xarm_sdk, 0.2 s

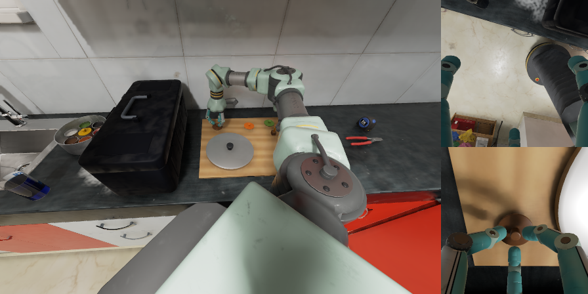R 509 -513 46, 0 0 -100, -26 97 0, 25, tips 0 -21 146, 17 10 146, -18 10 146. L 521 191 435, 0 0 -100, 0 -100 0, 142, tips 0 82 147, 71 -41 147, -71 -41 147. Base. Head -48 48. Camera 79 -60 545, 45 -50 -75, -74 -67 0
right.set_servo_cartesian([508.9, -512.9, 46.3, 179.8, -0.1, -164.9])
right.set_gripper_position(148)
right.move_thumb(0.0, -20.7, 146.4)
right.move_index(17.4, 10.1, 145.9)
right.move_middle(-17.5, 10.2, 146.1)
left.set_servo_cartesian([521.4, 191.0, 435.1, -179.9, 0.1, 0.0])
left.set_gripper_position(850)
left.move_thumb(0.0, 82.0, 146.6)
left.move_index(71.1, -41.0, 146.5)
left.move_middle(-71.1, -41.0, 146.5)
base.move(0.0, 0.0, 0.0)
head.move(-47.9, 48.0)

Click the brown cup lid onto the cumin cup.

right.set_servo_cartesian([508.8, -512.5, 33.3, 179.8, 0.0, -164.9])
right.set_gripper_position(158)
right.move_thumb(0.0, -21.0, 146.8)
right.move_index(18.2, 10.7, 146.4)
right.move_middle(-18.7, 10.7, 146.6)
